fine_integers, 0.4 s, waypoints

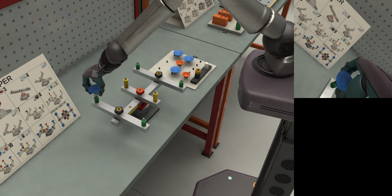R 676 169 157, -1 -3 -100, 99 -13 -1, 23, tips 15 24 123, 24 65 124, 6 59 125, -10 43 56, -22 42 50. Base. Camera 165 952 909, 27 -71 -65, -94 -35 0
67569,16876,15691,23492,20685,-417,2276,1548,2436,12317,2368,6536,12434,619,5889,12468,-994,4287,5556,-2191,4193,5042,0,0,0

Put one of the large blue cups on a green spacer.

67559,16839,14708,23541,20629,-526,747,1670,3892,12013,2264,5889,12329,549,5263,12127,-1017,4254,5587,-2137,4151,5077,-2,-8,1
